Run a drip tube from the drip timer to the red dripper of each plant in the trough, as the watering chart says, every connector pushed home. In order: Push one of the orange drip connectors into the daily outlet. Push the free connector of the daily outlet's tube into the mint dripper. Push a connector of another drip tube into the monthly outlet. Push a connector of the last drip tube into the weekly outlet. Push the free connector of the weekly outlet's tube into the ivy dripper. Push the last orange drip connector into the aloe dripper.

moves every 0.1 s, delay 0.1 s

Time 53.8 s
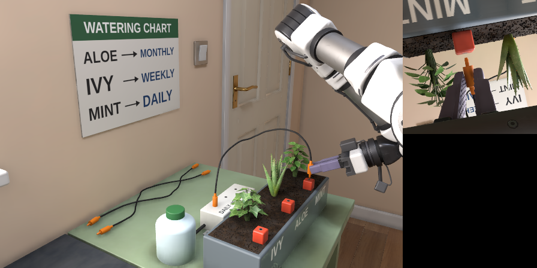C517 R572590460416542535461500408012e556503448

R500510500
R500511500500500499500
R500512500
R500513500
R500511500498500498500
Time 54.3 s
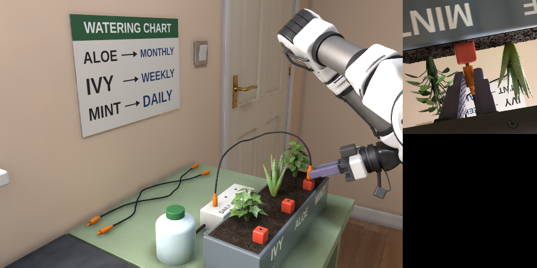C517 R572593460416541535462501408012e557506449

R500508500
R500505500
R500502500
R501500500499500498500
hold
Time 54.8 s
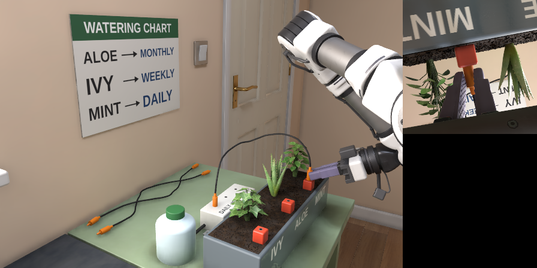C517 R572594460416541535462500408012e557506449

R501499500
hold
hold
R501499500500500500516
hold
hold
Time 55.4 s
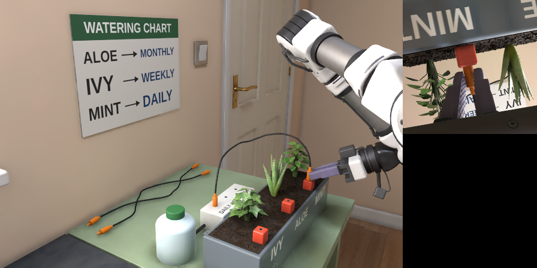C517 R572594460416542534462500408012e557506449

hold
hold
hold
R501499499
R504496498
R506487497500499500500
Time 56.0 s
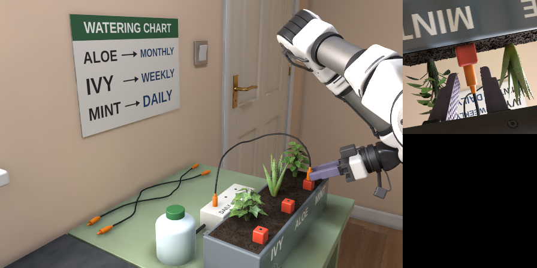C517 R573593460416542535462500408028e557505449

R506476496500498499500
R501466495499493496500
R492460496498487493500
R481460497498481490500
R472465498498475487500
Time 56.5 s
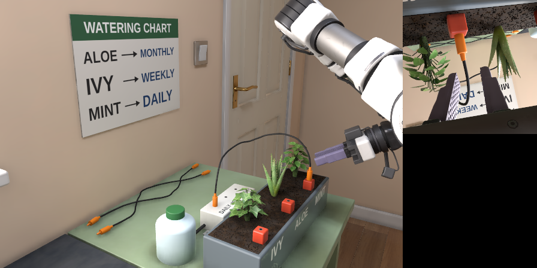C517 R572578458416549523474501403028e549491439

R467473499499472484500
R464482500500470483500e447501460
R461489501502470483497e448513462
R459495502503469483500
R460499503505470484500
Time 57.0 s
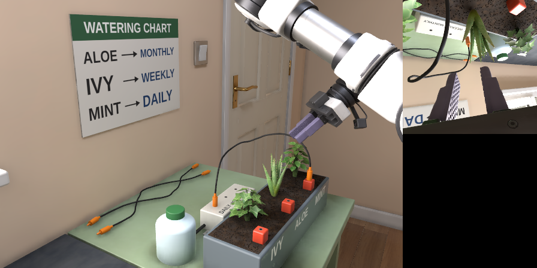C517 R555567458432572483525501403028e524490418

R461502504507470485500
R460505506509470486496
R459507507511470487500
R458509507512470488500
R458510508514470489500
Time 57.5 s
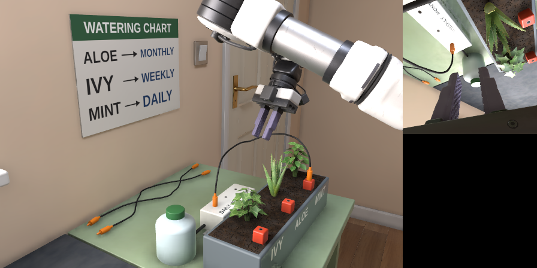C517 R534569461468589468572501430024e510496400

R458511510515470491500
R457513511516470492500
R456515511516470494500
R455516511517470496500
R455516512517470498500
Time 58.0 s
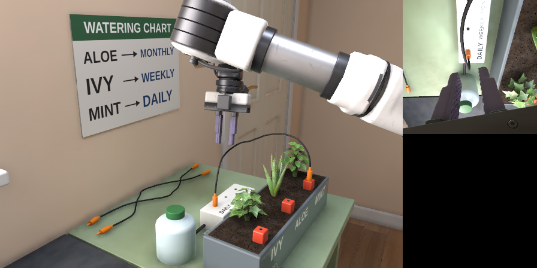C517 R511575466496599485598501478024e501505384

R454517513518469500500
R454519513518470502500
R453520512517470504500
R453521512517470506500
R452522511517470507500
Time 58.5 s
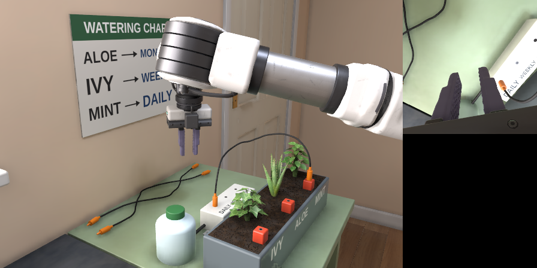C517 R487585472494599514595501532024e498513374

R453523510516470509500
R453524510514469511500
R454525510513469513500
R455526508512470514500
R458528506511470515500
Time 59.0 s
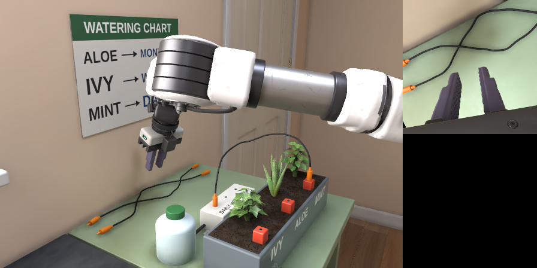C517 R462597476465590527564501577024e497519375

R461530505509470516500
R467531504507473516500
R474530503505476514500
R483524502503482511500
R491517501501488508500
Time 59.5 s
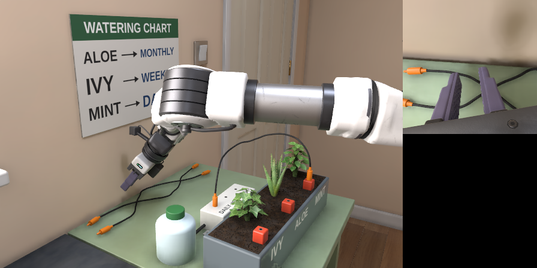C517 R445612478435575514521500598024e498532389

R496509501500494505500
R499504501
hold
hold
hold
R500507500
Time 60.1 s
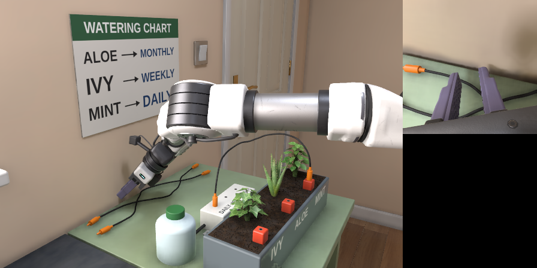C517 R443616478430571509513500599024e499535392

R499513499
R499517499
R500516499
R500512499
R500508500
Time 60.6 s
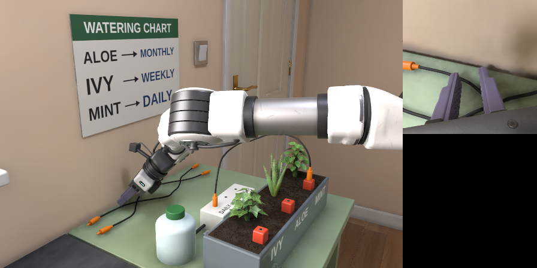C517 R443622478430571509513500599024e499539393

R500505500
R500505500
hold
R500503500500500500483
hold
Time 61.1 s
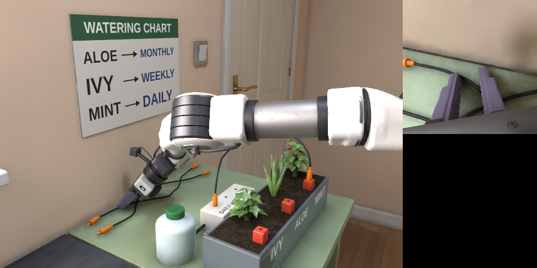C517 R443624478430570509513500599024e500540393

hold
hold
hold
hold
R499503500500500499497
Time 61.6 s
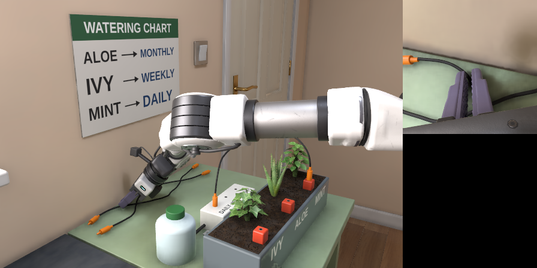C517 R443624478429570509513500599005e500540393

hold
hold
hold
R500497499
R502489499
